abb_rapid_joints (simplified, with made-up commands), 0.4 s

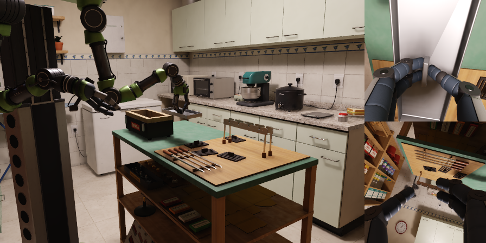R joints -11 -29 141 1 -35 -133, 439 -82 288, 53 59 -60, -84 41 -34, 34, tips 0 -26 146, 12 25 147, -12 25 147. L joints 43 2 117 -10 -83 -165, 385 524 184, -3 -4 -100, 51 86 -5, 2, tips 0 10 144, 12 -8 146, -12 -8 146. Torso joints 792. Base. Camera 1120 -839 440, -46 86 -20, 88 47 -2
T_ROB_R: MoveAbsJ [-10.8,-29.4,140.9,0.8,-35.3,-132.7], v10, fine, tool0;
T_ROB_R: g_MoveTo 33.7;
T_ROB_R: Set_thumb [0.0,-25.9,145.6];
T_ROB_R: Set_index [11.5,24.9,146.5];
T_ROB_R: Set_middle [-11.5,24.9,146.6];
T_ROB_L: MoveAbsJ [42.5,2.2,116.5,-10.4,-82.9,-165.0], v10, fine, tool0;
T_ROB_L: g_MoveTo 1.6;
T_ROB_L: Set_thumb [0.0,10.4,144.0];
T_ROB_L: Set_index [11.5,-8.3,145.7];
T_ROB_L: Set_middle [-11.5,-8.2,146.0];
Set_torso [791.6];
Set_base [0.0,0.0,0.0];

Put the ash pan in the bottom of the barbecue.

T_ROB_R: MoveAbsJ [-10.6,-29.3,140.8,1.1,-35.4,-132.9], v400, fine, tool0;
T_ROB_R: Set_thumb [0.0,-25.9,145.5];
T_ROB_R: Set_index [11.5,25.0,146.5];
T_ROB_R: Set_middle [-11.5,24.8,146.9];
T_ROB_L: MoveAbsJ [42.4,2.3,116.6,-10.4,-83.0,-165.0], v400, fine, tool0;
T_ROB_L: g_MoveTo 0.0;
T_ROB_L: Set_thumb [0.0,-12.7,130.9];
T_ROB_L: Set_index [11.5,10.8,135.6];
T_ROB_L: Set_middle [-11.5,11.9,135.1];
Set_base [-117.3,37.7,0.0];
